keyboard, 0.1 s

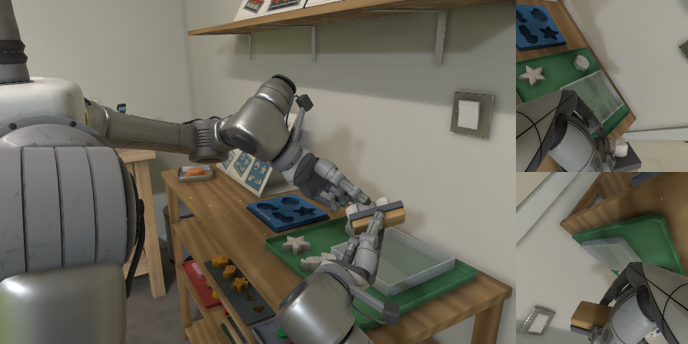R 195 291 582, 49 -59 64, 23 79 56, 19, tips 15 28 133, 15 77 135, 7 49 68, -11 46 61. L 175 266 624, 77 41 -48, -17 -60 -78, 15, tips 15 -28 133, 18 -71 135, 7 -48 68, -11 -47 60. Base. Camera 480, -1 31 95, 100 4 0

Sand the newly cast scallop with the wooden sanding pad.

R> x15 L> d11 r4 x15
